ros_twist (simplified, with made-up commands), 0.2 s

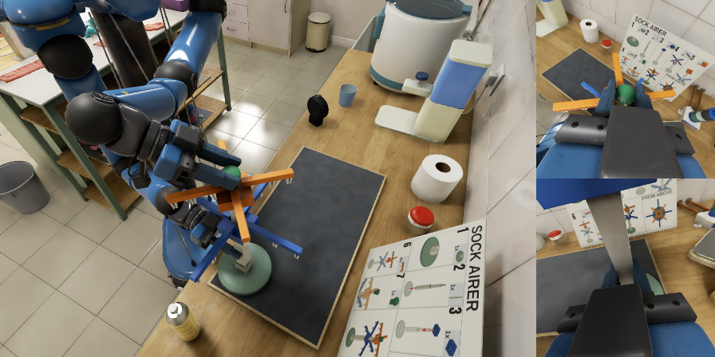R 640 -144 1143, 92 29 -27, 30 -95 0, 26. L 645 -141 1438, 58 62 -53, 73 -68 0, 35. Base. Camera 947 -328 1832, -48 44 -76, 68 73 0

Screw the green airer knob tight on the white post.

right_twist: {linear: {x: 0.000, y: 0.000, z: 0.000}, angular: {x: 0.00, y: 0.00, z: 0.00}}
right_gripper: {position: 0.014}
left_twist: {linear: {x: 0.004, y: -0.003, z: -0.001}, angular: {x: 0.02, y: -0.01, z: -0.61}}
left_gripper: {position: 0.028}
cmd_vel: {linear: {x: 0.000, y: 0.000}, angular: {z: 0.00}}
